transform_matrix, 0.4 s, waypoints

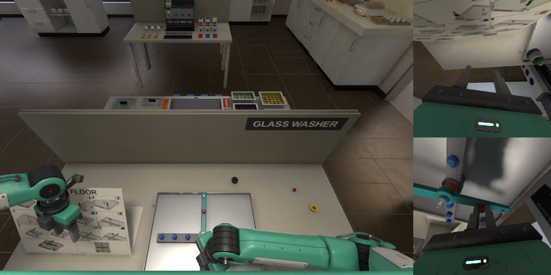R 247 15 116, -5 30 -95, -86 -50 -11, 14. L 298 428 240, -33 10 -94, -31 -95 0, 53. Base. Head 0 48. Camera 131 2 868, 67 0 -74, 0 -100 0
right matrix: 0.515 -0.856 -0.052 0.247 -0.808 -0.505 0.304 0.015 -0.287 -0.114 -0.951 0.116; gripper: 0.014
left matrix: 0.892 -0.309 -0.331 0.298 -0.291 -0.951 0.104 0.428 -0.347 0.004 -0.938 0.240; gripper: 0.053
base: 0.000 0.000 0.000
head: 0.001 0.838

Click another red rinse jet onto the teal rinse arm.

right matrix: 0.513 -0.856 -0.054 0.246 -0.811 -0.505 0.297 0.014 -0.282 -0.108 -0.953 0.106; gripper: 0.000
left matrix: 0.892 -0.309 -0.331 0.299 -0.291 -0.951 0.103 0.428 -0.347 0.005 -0.938 0.240
head: 0.005 0.848
